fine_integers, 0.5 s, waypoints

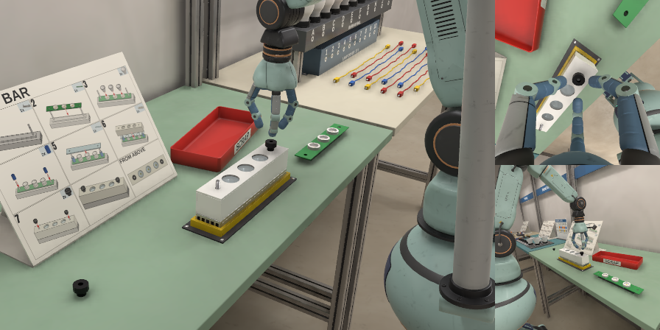R 381 -67 141, 1 -1 -100, -100 -5 -1, 40, tips 0 -28 147, 24 14 146, -24 14 146. Base. Camera -145 1024 647, 42 -79 -45, -87 -49 5
38146,-6698,14149,-22720,21693,-129,3952,0,-2767,14664,2404,1414,14635,-2387,1412,14621,0,0,0

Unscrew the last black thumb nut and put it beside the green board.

38009,-6707,9910,-22530,21891,-130,3977,0,-2772,14661,2409,1422,14630,-2423,1382,14609,-11,-21,1
